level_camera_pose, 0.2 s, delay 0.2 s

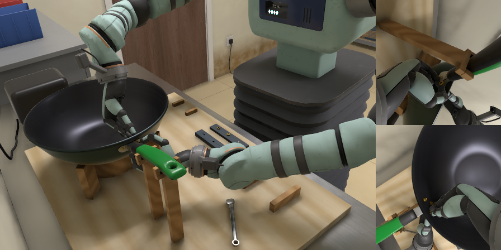R -142 380 547, 58 47 -67, -49 85 17, 0, tips 10 35 105, 19 39 104, 3 42 106. L -131 391 534, -70 -63 33, 69 -71 11, 6, tips 14 -26 90, 15 -53 92, 6 -36 62. Base. Camera 1397, -4 56 83, 100 7 0
R464595387558547433451585517000t500500500i500500500m500500500 L467598383430437533569429511006t500500500i500500500m500500500 B500500500

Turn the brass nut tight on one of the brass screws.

R465595387t502503498i500502500m500499499 L467598383413456523538412472006
